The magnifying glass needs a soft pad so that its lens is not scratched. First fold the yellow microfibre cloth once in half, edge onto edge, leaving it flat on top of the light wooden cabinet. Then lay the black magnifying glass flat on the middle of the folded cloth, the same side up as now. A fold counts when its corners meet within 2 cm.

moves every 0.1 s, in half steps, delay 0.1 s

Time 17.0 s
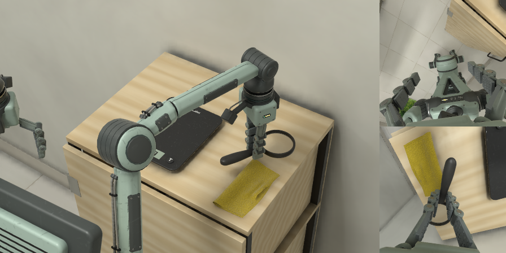C543 R529761504500600500456500590016e464699448 L399736478500600500599500517116e338698422

R480504448498452500500e454494485
R480504446500456500500e454496483
R483504454500466500500e465494478
R486504463498476500500
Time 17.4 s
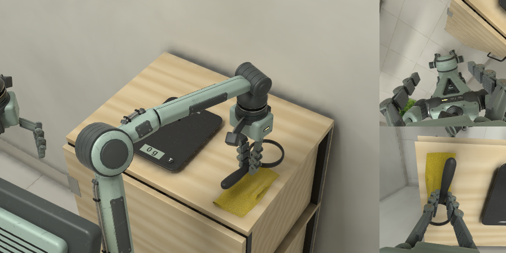C543 R524762493500600501427499569016e455697444 L399736478500600500599500517116e338697422

R492504479498488500500
hold
hold
hold
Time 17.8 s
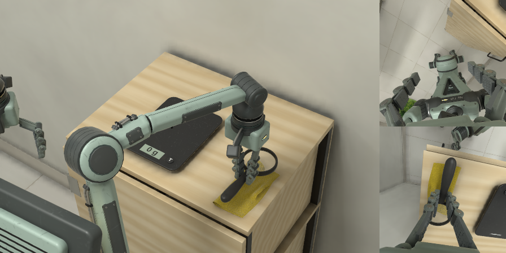C543 R522763488500600500420500560016e452696441 L399736478500600500599500517116e338697422

R500512498497496488500
R500526496496492478500
R498530496496494480500
R500528498497496488500
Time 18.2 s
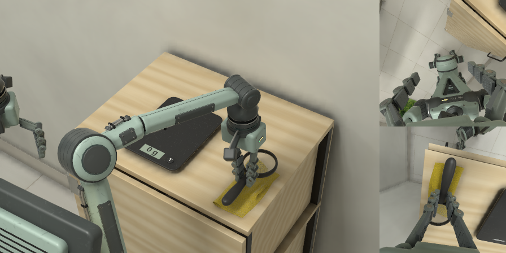C543 R522765488505600499419505559016e447697442 L399736478500600500599500517116e338697422

R502522498497498494500
R500514498
R500506500
R500502500
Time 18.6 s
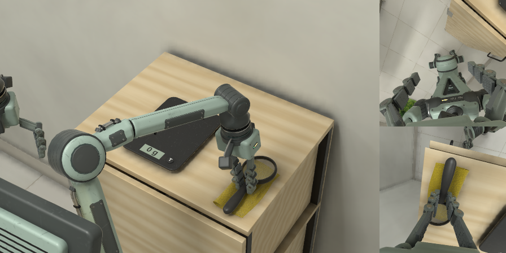C543 R522770487514599496418513556016e443699443 L399736478500600500599500517116e338697422

hold
hold
hold
R500498500500500500512
hold
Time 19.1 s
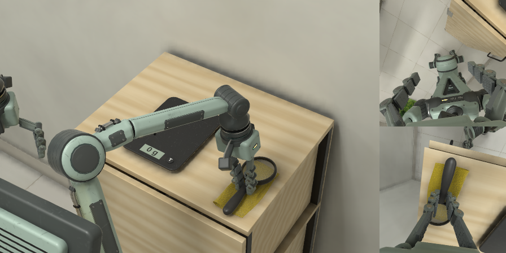C543 R522771487514599496418513556016e443699443 L399736478500600500599500517116e338697422

R500500500
hold
hold
hold
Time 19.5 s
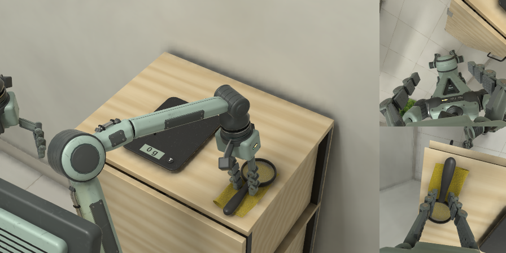C543 R522771487514599496418513556029e443699443 L399736478500600500599500517116e338697422

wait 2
R496468500
R494434503e500490480
R496412500
R500408500
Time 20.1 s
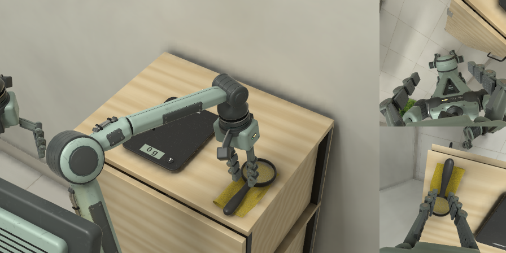C543 R521761487514599497418513556029e443698441 L399736478500600500599500517116e338697422

R504418500
R506436499
R506464497
hold
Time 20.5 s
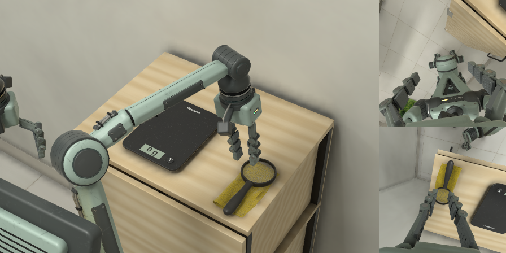C543 R522745487514599497418513556029e446696439 L399736478500600500599500517116e338697422

hold
hold
hold
hold
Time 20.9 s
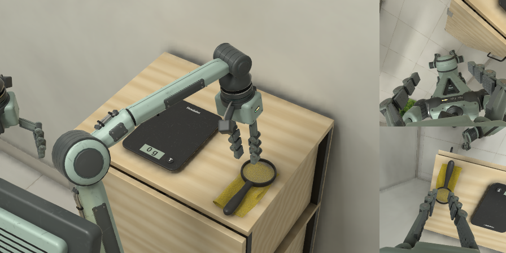C543 R522745487514599496418513556029e446696439 L399736478500600500599500517116e338697422

hold
hold
hold
hold
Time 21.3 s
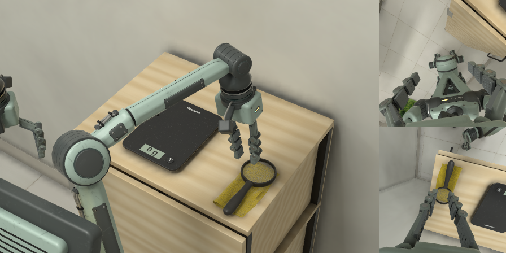C543 R522745487514599496418513556029e446696439 L399736478500600500599500517116e338697422

done
